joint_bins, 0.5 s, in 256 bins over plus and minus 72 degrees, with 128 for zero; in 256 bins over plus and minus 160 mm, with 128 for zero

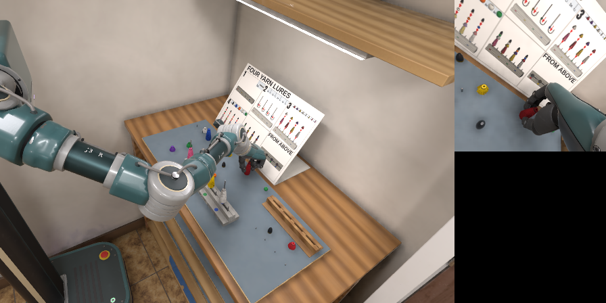R joints 62 31 -77 72 43 -51 42, 688 -116 42, 0 -1 -100, 99 13 0, 16, tips 15 31 125, 24 61 126, 7 65 125, -10 40 66, -21 39 59. Torso joints 737. Camera 239 -706 750, 39 65 -66, 89 -44 10

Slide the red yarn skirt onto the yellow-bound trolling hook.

128 128 128 128 128 128 128 0 129 134 126 127 125 127 128 126 127 128 128 127 128 128 127 128
